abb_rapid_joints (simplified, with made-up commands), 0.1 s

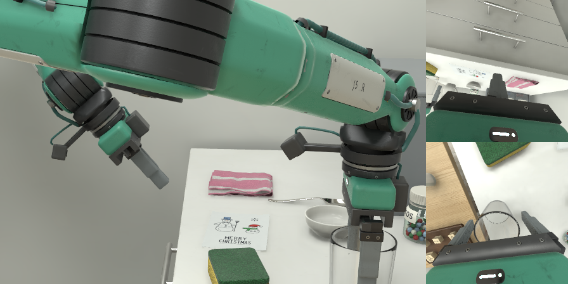R joints 101 86 -118 95 89 -73 58, 467 -619 57, -1 0 -100, 76 65 -1, 110. L joints 83 0 -109 102 -144 60 -99, 496 -208 52, 49 -43 -76, 67 74 0, 0. Torso joints 619. Camera -222 -1051 440, 68 68 -28, 71 -70 2
T_ROB_R: MoveAbsJ [101.0,86.4,-118.2,94.9,89.1,-73.3,57.7], v10, fine, tool0;
T_ROB_R: g_MoveTo 110.0;
T_ROB_L: MoveAbsJ [82.6,0.0,-108.8,102.3,-144.1,60.3,-99.2], v10, fine, tool0;
T_ROB_L: g_MoveTo 0.0;
Set_torso [618.9];

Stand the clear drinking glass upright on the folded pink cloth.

T_ROB_R: MoveAbsJ [100.0,86.1,-118.5,94.6,89.1,-71.8,57.7], v80, fine, tool0;
T_ROB_L: g_MoveTo 0.4;
